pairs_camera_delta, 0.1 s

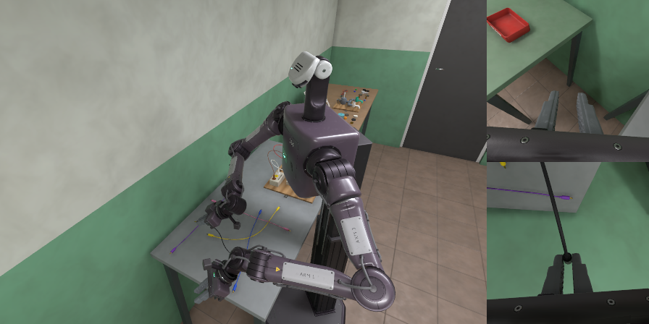R -182 254 1143, -73 42 53, -26 55 -79, 11. L -147 437 875, -69 67 29, -17 -54 83, 24. Base. Camera 1095, -4 -83 -56

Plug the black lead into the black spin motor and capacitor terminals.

R: position x=+4 y=-4 z=+3 rotation rx=-0.3 ry=-0.1 rz=+0.1 grip=-10 | L: position x=+4 y=-5 z=+2 rotation rx=-0.3 ry=-0.1 rz=+0.2 | base forward=-28 left=-27 turn_left=-0.3
